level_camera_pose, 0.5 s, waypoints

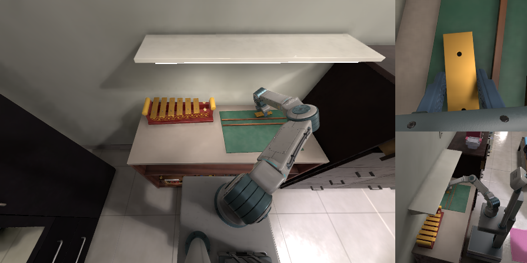R 502 742 683, 49 86 12, 25 0 -97, 39. Base. Camera 776, 0 82 57, 100 0 0
R625685421549586512525500403039 B500500500

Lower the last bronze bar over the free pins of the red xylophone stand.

R608665421546586523545500410029
